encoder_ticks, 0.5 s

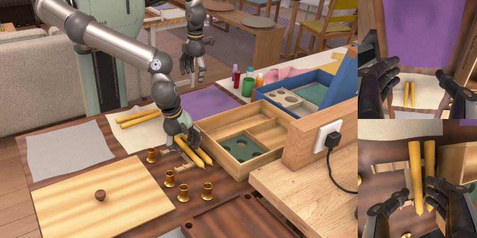R joints 93 3 -117 40 -58 35 51, 709 -31 848, 2 32 -95, 6 94 32, 30, tips 0 -25 145, 23 24 146, 0 23 147, -23 23 146. L joints 122 37 -116 120 -72 18 -13, 460 175 955, 0 -1 -100, 100 -6 0, 70, tips 0 45 145, 23 -42 147, 0 -42 147, -23 -42 147. Torso joints 676. Base. Camera 1393 -515 1505, -70 46 -55, 55 83 0
3111,2083,715,2507,1385,2449,2631,30,0,-25,145,23,24,146,0,23,147,-23,23,146,3433,2473,728,3412,1225,2258,1895,70,0,45,145,23,-42,147,0,-42,147,-23,-42,147,676,0,0,2048

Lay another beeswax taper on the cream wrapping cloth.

3091,2064,699,2481,1397,2448,2626,30,0,-25,145,23,24,146,0,23,147,-23,23,146,3433,2473,728,3412,1225,2258,1895,70,0,45,145,23,-43,147,0,-43,147,-23,-43,147,676,0,0,2048
